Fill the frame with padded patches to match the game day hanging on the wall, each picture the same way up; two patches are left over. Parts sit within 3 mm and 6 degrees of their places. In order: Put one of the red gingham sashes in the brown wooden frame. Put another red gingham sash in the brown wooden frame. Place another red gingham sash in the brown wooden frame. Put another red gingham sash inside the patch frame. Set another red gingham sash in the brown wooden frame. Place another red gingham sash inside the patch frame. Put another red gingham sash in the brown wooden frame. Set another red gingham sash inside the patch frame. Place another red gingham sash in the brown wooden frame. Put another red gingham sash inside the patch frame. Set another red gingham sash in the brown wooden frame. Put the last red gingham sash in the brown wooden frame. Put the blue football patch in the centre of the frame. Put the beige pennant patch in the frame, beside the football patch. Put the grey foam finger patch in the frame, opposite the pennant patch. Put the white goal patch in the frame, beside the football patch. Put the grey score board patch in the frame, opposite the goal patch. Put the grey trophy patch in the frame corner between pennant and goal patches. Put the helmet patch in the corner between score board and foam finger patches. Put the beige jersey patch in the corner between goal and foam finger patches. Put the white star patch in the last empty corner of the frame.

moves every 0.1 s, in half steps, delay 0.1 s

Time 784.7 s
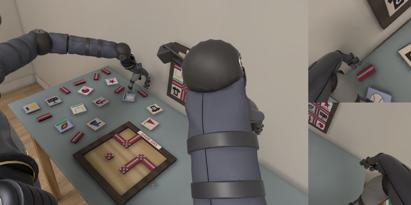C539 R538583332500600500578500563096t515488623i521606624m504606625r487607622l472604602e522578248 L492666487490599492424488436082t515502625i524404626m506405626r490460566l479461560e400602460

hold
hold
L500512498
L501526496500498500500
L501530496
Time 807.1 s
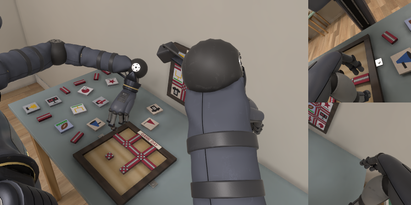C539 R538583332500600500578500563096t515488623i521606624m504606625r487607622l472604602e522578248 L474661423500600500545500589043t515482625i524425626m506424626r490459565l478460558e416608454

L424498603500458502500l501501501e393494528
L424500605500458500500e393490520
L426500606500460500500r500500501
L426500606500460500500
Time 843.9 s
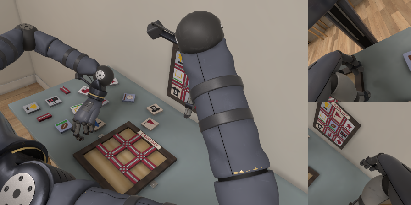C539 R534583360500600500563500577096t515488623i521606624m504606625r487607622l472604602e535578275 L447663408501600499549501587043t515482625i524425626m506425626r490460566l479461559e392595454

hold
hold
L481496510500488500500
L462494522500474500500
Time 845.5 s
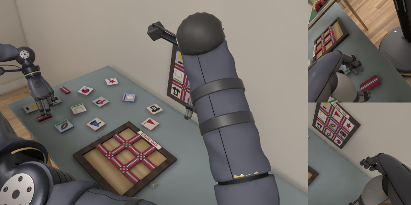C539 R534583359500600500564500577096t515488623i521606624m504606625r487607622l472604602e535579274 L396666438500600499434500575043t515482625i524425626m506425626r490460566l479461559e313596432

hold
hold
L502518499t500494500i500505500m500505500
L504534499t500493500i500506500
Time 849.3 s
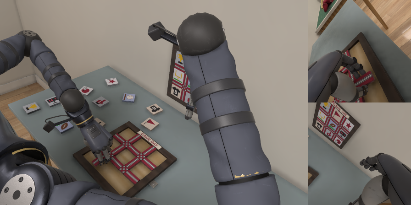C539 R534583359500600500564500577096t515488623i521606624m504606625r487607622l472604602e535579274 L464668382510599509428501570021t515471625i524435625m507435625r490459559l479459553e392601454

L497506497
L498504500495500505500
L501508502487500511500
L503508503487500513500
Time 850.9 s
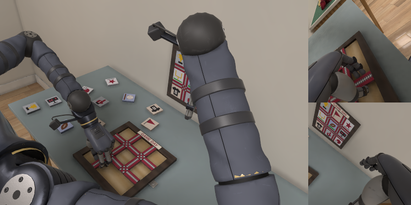C539 R534583359500600500564500577096t515488623i521606624m504606625r487607622l472604602e535579274 L464672382501600500428501569025t515473625i524433625m507433625r490458559l479459553e393601454

L498472501500498502500i500493500m500493500r500501505e497472503
L494460509500496502500l501502503
L479456536500484500500t500502500r500501504l501502503
L461460567500470500500r500500502l500502503
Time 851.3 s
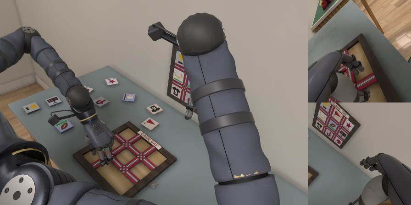C539 R534584359500600500564500577096t515488623i521606624m504606625r487607622l472604602e535579274 L464667383500600500427500568043t515482624i524424625m507424626r490459563l479459555e392597454

L445474594500460500500r500500502l500500502
L436488606500454500500l500500502
L434496612500450500500e356496490
L434498614500450502500e368496477
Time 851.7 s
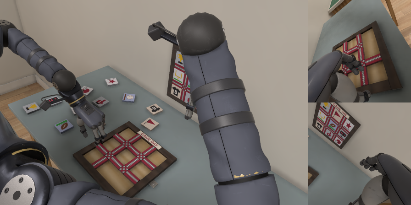C539 R534583359500600500564500577096t515488623i521606624m504606625r487607622l472604602e535579274 L455661398501600500413501550043t515482625i524424625m507424626r490460565l479461558e367594456

L434500612500450502500i499500500e374500468
L432500611502450500500e388504459
L432500613502450500500
L434500614500450502500
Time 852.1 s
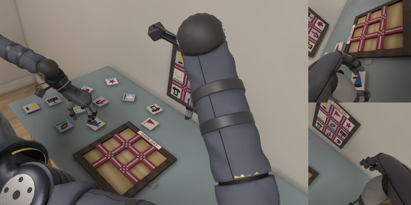C539 R534584359500600500564500577096t515488623i521606624m504606625r487607622l472604602e535579274 L439660425501600500401501510043t515482625i524424625m507424626r490460566l479461559e340594450

L434500614500450502500
L434500614502450500500
L434500614502450500500
L434502612500450502500
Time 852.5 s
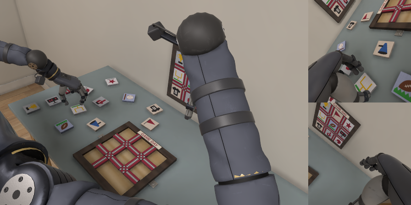C539 R534583359500600500564500577096t515488623i521606624m504606625r487607622l472604602e535579274 L425660450501600500404501473043t515482625i523424625m507424626r490460566l479461559e323595440

L434504612500450502500
L435506610502450500500
L441512599502456500500
L452518579500464500500
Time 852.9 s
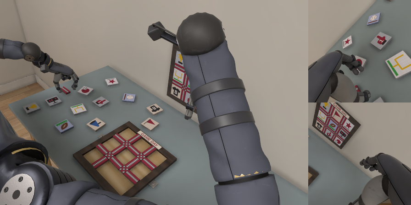C539 R534583359500600500564500577096t515488623i521606624m504606625r487607622l472604602e535579274 L413661471500600499417500444043t515482625i523424625m507424626r490460566l479461559e317596435

L469522554502476500500
L484522531502486500500
L495514513
hold
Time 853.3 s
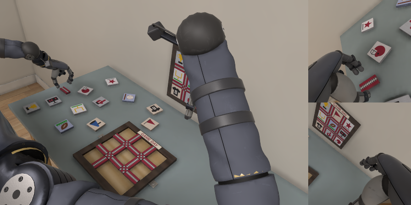C539 R534583359500600500564500577096t515488623i521606624m504606625r487607622l472604602e535579274 L404666487500600500433500425043t515482625i523424625m507424626r490460566l479461559e317597435

hold
hold
hold
L500518498500498502500t500495500i500504500m500505500
L501534496i500505500m500506500
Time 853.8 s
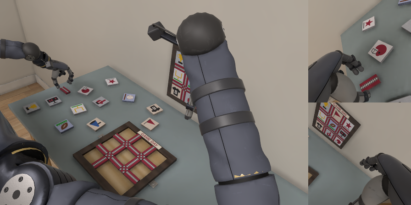C539 R534583359500600500564500577096t515488623i521606624m504606625r487607622l472604602e535579274 L403666487500600500434500425043t515482625i523424625m507424626r490460566l479461559e317597435

L501536496500498500500t500495500i500505500
L500528498t500495500i500505500m500506500e506498508
L498516500t500495500i500505500m500506500
L500506500t500495500i500505500m500506500
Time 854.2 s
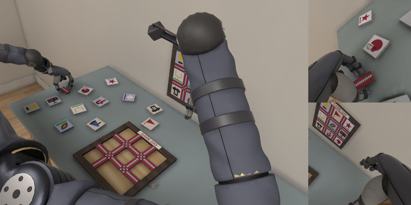C539 R534583359500600500564500577096t515488623i521606624m504606625r487607622l472604602e535578274 L404673487500600500435500424030t515476625i523431625m507432626r490460566l479461559e319597437

Lt500495500i500505500m500506500
Lt500495500i500505500m500506500
Lt500499500i500505500m500501500
Lt500497499i500501500m500502499
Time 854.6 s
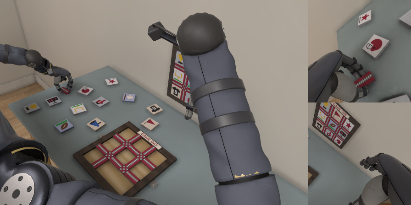C539 R534583359500600500564500577096t515488623i521606624m504606625r487607622l472604602e535578274 L404674487500600500435500424021t515473625i523436626m507437626r490460566l479461559e319597437

L500498500t500492498i500502499m499504498r500500498l500500498
L500480500r500500497
L504458493500502500500t500491498i500503499m500505498l501500497
L520444470500512500500t501492498r500500497
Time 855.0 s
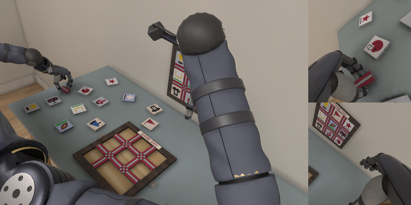C539 R534583359500600500564500577096t515488623i521606624m504606625r487607622l472604602e535578274 L404671487500600500435500424021t515472625i524436626m506437626r490460564l479461558e319597437

L539442441501524502500r500500497l501499498
L558460413501536502500
L571480391501544502500
Re500502500 L575492382501548502500i499504499r499499498l500499498e529494525
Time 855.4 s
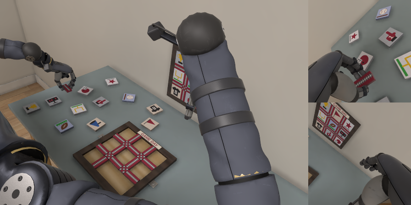C539 R534583359500600500564500577096t515488623i521606624m504606625r487607622l472604602e535578274 L413661472499600501421500439020t515472625i524436626m507437626r490460561l479460555e318596436

L575498382503548503500e542492533
L577498383504548501500e554492540
L576500380502550500500e570494543
L575500382502550500500
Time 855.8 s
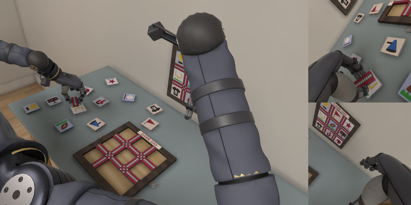C539 R534583359500600500564500577096t515488623i521606624m504606625r487607622l472604602e535579274 L429660447498600505404500471020t515472625i524436625m507437626r490459559l479459554e326595443

L575500382502548500500
L575500382502548500500
L575500382502548499500e623498537
L575500382502548499500e633494530
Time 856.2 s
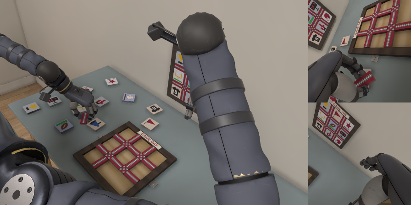C539 R534583359500600500564500577096t515488623i521606624m504606625r487607622l472604602e535579274 L445660422499600508400499507020t515472625i524436625m507437626r490459559l479459554e346594452

L575500382502548499500e639498519
L575500382502548499500e645498506
L575502384502548499500e646498492
L575504384503548497500e643498478
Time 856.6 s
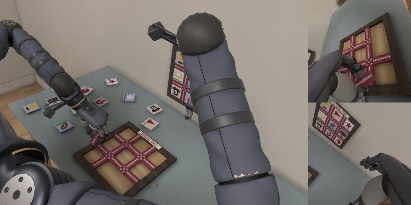C539 R534583359500600500564500577096t515488623i521606624m504606625r487607622l472604602e535579274 L461661397503599510409499541020t515472625i524436625m507437626r490459559l479459554e377593456

L572508386503546497500e638502465
L563516398501540496500e619506458
L550526417500534498500e594512459
L533532448500522498500
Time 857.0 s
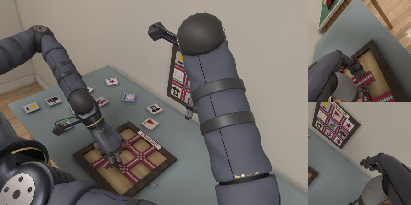C539 R534583359500600500564500577096t515488623i521606624m504606625r487607622l472604602e535578274 L476663374508599510426499568020t515472625i524436625m507437626r490459559l479459554e406593449

L517530473500512498500
L506518491
hold
hold
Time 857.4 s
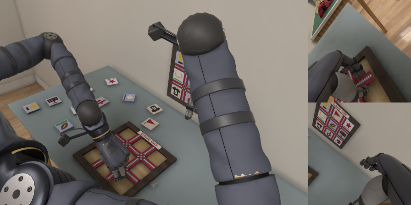C539 R534583359500600500564500577096t515488623i521606624m504606625r487607622l472604602e535578274 L479668368509599510432499574020t515472625i524436625m507437626r490459559l479459554e415597444

hold
L498506501498500500500
L496512501
L496510499499500498500
L497504497498500500500
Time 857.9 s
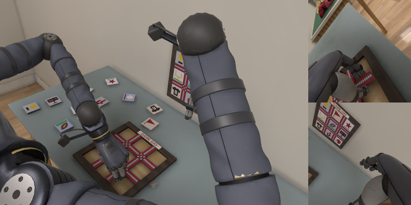C539 R534583359500600500564500577096t515488623i521606624m504606625r487607622l472604602e535578274 L479670368509599509432500574020t515472625i524436625m507437626r490459559l479459554e414598445

L498504500492500506500
L501508502489500512500
L503510503487500511500
L501506502489500510500
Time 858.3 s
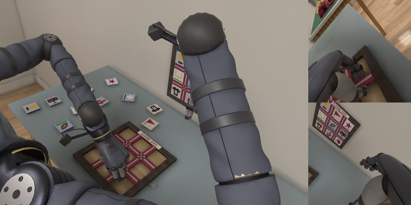C539 R534583359500600500564500577096t515488623i521606624m504606625r487607622l472604602e535578274 L479671368506600504432501574020t515472625i523436625m507437626r490459559l479459554e414598445

L500502502494500507500
L500500500
hold
hold
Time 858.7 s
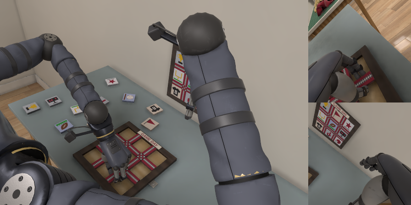C539 R534583359500600500564500577096t515488623i521606624m504606625r487607622l472604602e535578274 L479672368500600499432501574020t515472625i523436625m507437626r490459559l479459554e414598445

L500500500498500500500
L500500498
hold
L500500498
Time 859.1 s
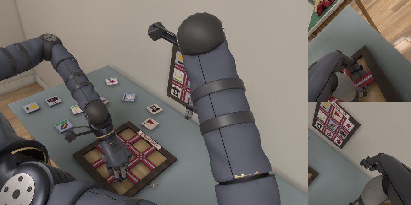C539 R534583359500600500564500577096t515488623i521606624m504606625r487607622l472604602e535578274 L479672368501600498432502574020t515472625i523437625m507437626r490459559l479459554e414599445

hold
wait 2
Lt500496499i500502499m500502499
Lt500501500i500501500m500501500
Lt500501500i500498500m500498500
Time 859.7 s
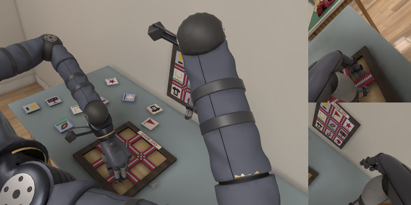C539 R534583359500600500564500577096t515488623i521606624m504606625r487607622l472604602e535578274 L479672368501600498432502574021t515473625i524436625m507437626r490459559l479459554e414599445

Lt500502500i500497500m500497500
L500494500t500503500i500495500m500496500
L500486502t500507500i500492500m500491500r500500502l500501501
L497472503500502500500t500514500i500485500m500484500l500500503
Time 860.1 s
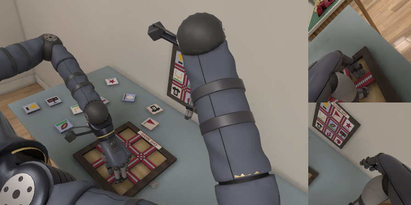C539 R534583359500600500564500577096t515488623i521606624m504606625r487607622l472604602e535578274 L479671368501600498432502574027t515476625i524432625m507434626r490459559l479459554e414599445

L491460510500506500500t500521500i500479500m500478500
L467458533502524500500t500516500i500483500m500482500r500500502l500500503
L441466558501544502500r500500502
L422478578500558500500r500500502e404538539
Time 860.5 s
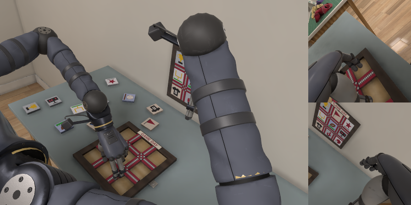C539 R534584359500600500564500577096t515488623i521606624m504606625r487607622l472604602e535578274 L474664373500600500442500581069t515495625i524411626m507411626r490459562l478460557e410594447

L409490587498568500500r500500502l500500501e398560533
L402498594500572502500r500500502e408542523
L401500596500574502500r500500502e424514515
L401502596500574502500l501501501e436506509
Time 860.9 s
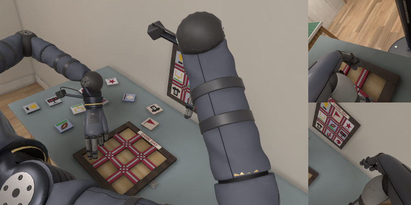C539 R534583359500600500563500577096t515488623i521606624m504606625r487607622l472604602e535578274 L458661389500600499480501598072t515497625i524410626m507409626r490459564l478460558e390601454

L403500598502574500500r500501501e441498506
L401504598502576500500r500501501e443496505
L401506598501574502500e450490503
L411510588501566502500e461482501
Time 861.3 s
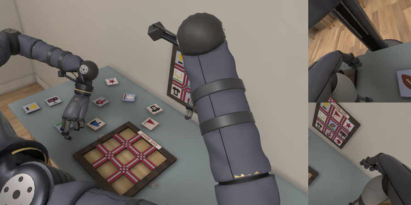C539 R534584359500600500564500577096t515488623i521606624m504606625r487607622l472604602e535579274 L437661409501600499533500594072t515497625i524410626m507409626r490460566l479461559e376601456

L427514573501556502500e467482500
L447520551501540502500
L468522531501524502500
L484516515
